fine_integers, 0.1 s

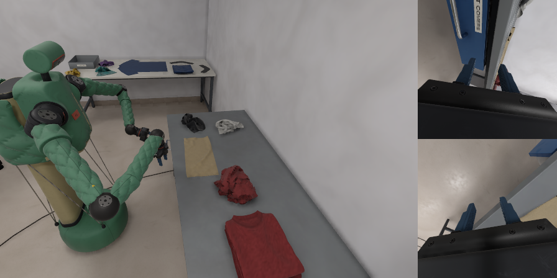R 638 -205 862, 10 1 -99, 56 83 7, 51. L 592 153 794, 90 -29 -32, 29 -13 95, 49. Base. Camera 655 -1284 1814, 21 78 -58, 97 -22 5
63836,-20515,86170,8926,29119,592,5096,59160,15321,79443,16315,11423,8665,4870,0,0,0

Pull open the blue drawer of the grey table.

63836,-20515,86150,8922,29110,589,5096,58042,17972,77160,16055,13399,8929,4870,2,0,-1
